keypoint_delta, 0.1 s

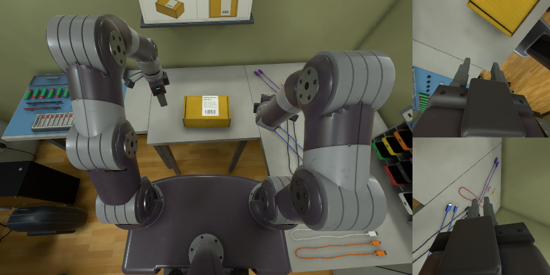R 246 577 451, 26 62 74, 0 -76 65, 14. L -186 576 478, 1 100 1, 34 1 -94, 50. Base. Head 0 63. Camera 1536, 0 89 45, 100 0 0

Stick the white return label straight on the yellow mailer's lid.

R500500500501500500501500500 L499500500498500500498500500 B500500500 E501499
